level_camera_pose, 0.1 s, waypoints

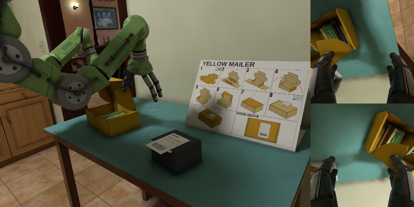R -71 212 865, -4 94 33, -85 -20 49, 126, tips 18 -74 147, 18 75 146, -18 74 146, -18 -74 147. L -287 213 1134, 31 94 -10, -30 20 93, 126, tips 18 74 147, 18 -75 147, -18 -74 146, -18 74 147. Base. Camera 388, -2 29 96, 100 8 0
R482553466496594533415480549126t500500500i500500500m500500500r500500500 L428553533531594490470520593126t500500500i500500500m500500500r500500500 B500500500

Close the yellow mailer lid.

R482553466497595532416480550126i500505498m500499501 L428553533531595490470520593126i500495498
